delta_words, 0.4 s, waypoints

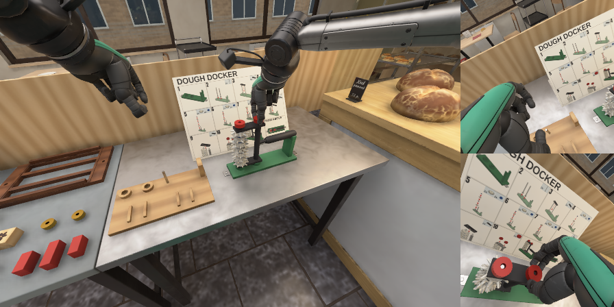R 72 230 436, -1 100 0, -5 0 100, 21, tips 14 29 124, 24 65 125, 6 65 125, -10 43 56, -22 42 51. L -177 138 318, 25 97 9, 35 0 -94, 25, tips 16 -19 106, 16 -75 108, 7 -44 74, -10 -40 66, -21 -40 59. Base. Head 10 24. Camera 418, -3 64 77, 100 5 0

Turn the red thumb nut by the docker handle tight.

R left 1 away 1 cw 15 close 15t504529488i497483494m499485494r500500500l500500500 L right 0t500500500m500500500r500500500l499500499 B500500500 E499500
